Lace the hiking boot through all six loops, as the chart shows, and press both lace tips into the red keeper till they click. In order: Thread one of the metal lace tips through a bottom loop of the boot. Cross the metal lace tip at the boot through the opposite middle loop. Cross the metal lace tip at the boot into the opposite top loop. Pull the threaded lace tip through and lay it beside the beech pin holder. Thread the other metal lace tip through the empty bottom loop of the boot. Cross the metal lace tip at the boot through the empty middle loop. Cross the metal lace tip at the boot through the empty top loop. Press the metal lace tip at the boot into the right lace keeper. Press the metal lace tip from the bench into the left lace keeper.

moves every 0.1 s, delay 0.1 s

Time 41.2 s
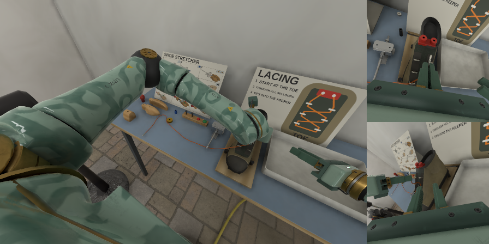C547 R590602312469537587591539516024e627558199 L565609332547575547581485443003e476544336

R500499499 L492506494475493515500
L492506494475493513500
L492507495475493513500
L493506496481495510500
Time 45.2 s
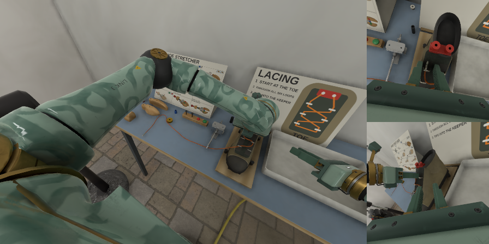C547 R590602312469537587591539516024e627558199 L565615342529584547585500447026e482544333

L501498501
hold
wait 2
L500499501
L500499503
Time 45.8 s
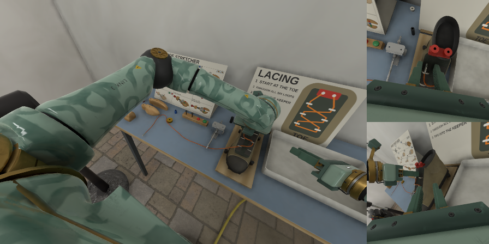C547 R590602312469537587591539516024e627558199 L566614343529584547585500447026e482544333

L500500503
L501501502
L501502501
L501502501
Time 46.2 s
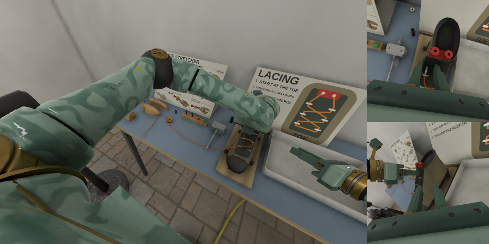C547 R590602312469537587591539516024e627558199 L566614344529584547585500448026e482545333

L500502501
L500499500
hold
hold
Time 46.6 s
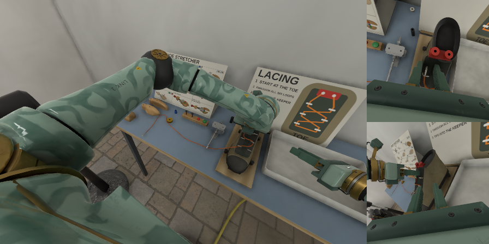C547 R590602312469537587591539516024e627558199 L566614344529584547585500447026e482545333

L499500499
hold
hold
hold
L500499500500500500474
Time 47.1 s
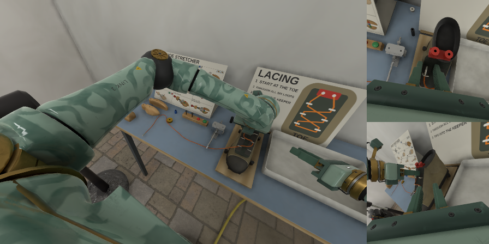C547 R590602312469537587591539516024e627558199 L566614344529584547585500447026e482545333

hold
hold
hold
hold
